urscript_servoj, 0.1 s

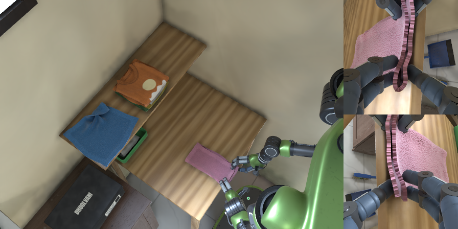R joints -18 -37 107 24 -60 -16, 289 -68 826, 65 53 -54, 64 0 77, 7, tips 0 -13 145, 12 11 147, -12 11 147. L joints -36 -34 106 20 -54 4, 287 25 826, 65 -53 -54, -64 -1 -77, 6, tips 0 13 146, 12 -11 147, -12 -10 147. Torso joints 735. Base. Camera 183 499 2493, 28 -34 -90, -81 -58 -4
servoj([-0.3114, -0.6402, 1.8631, 0.4271, -1.0423, -0.2764]) # right
rq_move(242) # right
set_thumb([0.000, -0.013, 0.145]) # right
set_index([0.012, 0.011, 0.147]) # right
set_middle([-0.012, 0.011, 0.147]) # right
servoj([-0.6309, -0.6008, 1.8465, 0.3497, -0.9453, 0.0736]) # left
rq_move(243) # left
set_thumb([0.000, 0.013, 0.146]) # left
set_index([0.012, -0.011, 0.147]) # left
set_middle([-0.012, -0.010, 0.147]) # left
set_torso([0.735])
set_base([0.000, 0.000, 0.0000])

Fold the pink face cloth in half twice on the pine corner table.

servoj([-0.3167, -0.6423, 1.8552, 0.4286, -1.0308, -0.2763]) # right
rq_move(255) # right
set_thumb([0.000, -0.008, 0.145]) # right
set_index([0.012, 0.005, 0.147]) # right
set_middle([-0.012, 0.005, 0.147]) # right
servoj([-0.6378, -0.6024, 1.8371, 0.3503, -0.9326, 0.0761]) # left
rq_move(255) # left
set_thumb([0.000, 0.006, 0.145]) # left
set_index([0.012, -0.005, 0.146]) # left
set_middle([-0.012, -0.003, 0.147]) # left
set_base([0.000, 0.000, 0.0001])
